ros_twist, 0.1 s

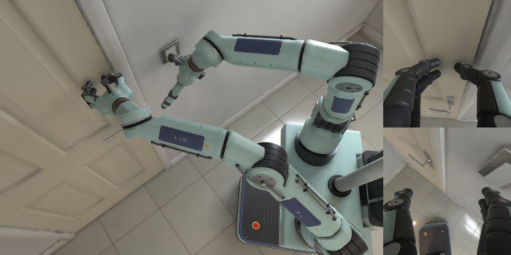R 653 -236 1229, 51 -8 -86, -17 -99 0, 152, tips 0 -92 177, 15 90 178, -15 90 178. L 883 -145 1325, 70 -60 -38, -65 -76 0, 30, tips 0 27 176, 15 -24 177, -15 -26 178. Camera 471 296 2086, 10 -39 -92, -99 -14 -4

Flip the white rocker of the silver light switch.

right_twist: {linear: {x: 0.000, y: 0.000, z: 0.000}, angular: {x: 0.00, y: 0.00, z: 0.00}}
right_gripper: {position: 0.152}
right_thumb: {thumb_x: 0.000, thumb_y: 0.000, thumb_z: 0.000}
right_index: {index_x: 0.000, index_y: 0.000, index_z: 0.000}
right_middle: {middle_x: 0.000, middle_y: 0.000, middle_z: 0.000}
left_twist: {linear: {x: 0.000, y: 0.001, z: 0.000}, angular: {x: 0.00, y: 0.00, z: 0.00}}
left_gripper: {position: 0.038}
left_thumb: {thumb_x: 0.000, thumb_y: 0.000, thumb_z: 0.000}
left_index: {index_x: 0.000, index_y: -0.010, index_z: 0.010}
left_middle: {middle_x: 0.000, middle_y: 0.000, middle_z: 0.000}
